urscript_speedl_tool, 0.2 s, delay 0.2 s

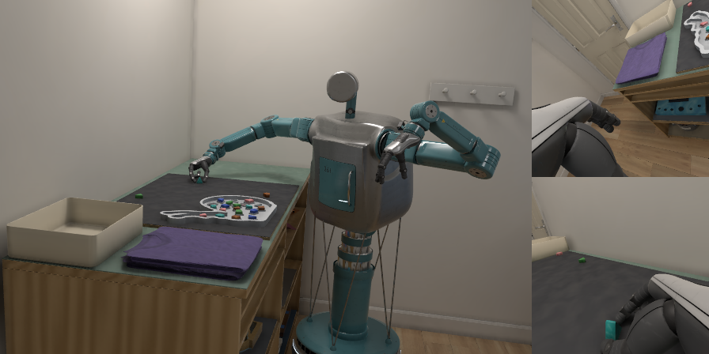R -262 531 2363, 20 64 -74, -97 0 -26, 14, tips 15 27 124, 15 67 125, 7 44 68. L 401 326 1637, 0 100 0, 79 0 62, 96, tips 15 12 123, 21 -106 124, 4 -106 125. Base. Camera 1406, 1 21 98, 100 -5 0

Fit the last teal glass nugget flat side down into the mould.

speedl(in_tool([-0.035, -0.020, -0.150, 0.00, 0.00, 0.00]), a=5) # right
rq_move(217) # right
set_thumb([0.000, 0.000, 0.000]) # right
set_index([0.000, 0.000, 0.000]) # right
set_middle([0.000, -0.005, 0.014]) # right
speedl(in_tool([0.000, 0.000, 0.000, 0.00, 0.00, 0.00]), a=5) # left
rq_move(0) # left
set_thumb([0.000, 0.000, 0.000]) # left
set_index([0.000, 0.000, 0.000]) # left
set_middle([0.000, 0.000, 0.000]) # left
set_base([0.000, 0.000, 0.00])
